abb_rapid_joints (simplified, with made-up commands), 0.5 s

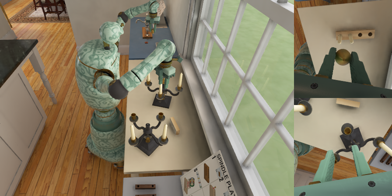R joints 154 57 -111 92 -123 151 -62, 433 -357 393, 0 -1 -100, 58 -82 0, 34. L joints 158 67 -122 90 -129 148 -146, 431 450 348, 0 0 -100, 95 -30 0, 27. Torso joints 265. Base. Camera 308 -1149 1023, 4 74 -68, 100 -5 0
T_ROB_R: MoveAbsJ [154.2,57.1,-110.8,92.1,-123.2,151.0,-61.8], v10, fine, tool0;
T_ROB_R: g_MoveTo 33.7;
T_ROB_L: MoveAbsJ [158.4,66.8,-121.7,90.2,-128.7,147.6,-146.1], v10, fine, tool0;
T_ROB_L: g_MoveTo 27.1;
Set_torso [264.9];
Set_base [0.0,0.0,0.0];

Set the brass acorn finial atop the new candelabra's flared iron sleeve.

T_ROB_R: MoveAbsJ [154.2,57.3,-110.9,92.0,-123.3,150.9,-62.0], v300, fine, tool0;
T_ROB_L: MoveAbsJ [158.4,66.6,-121.6,90.3,-128.8,147.7,-146.0], v300, fine, tool0;
T_ROB_L: g_MoveTo 0.0;
Set_base [2.3,-105.6,0.1];
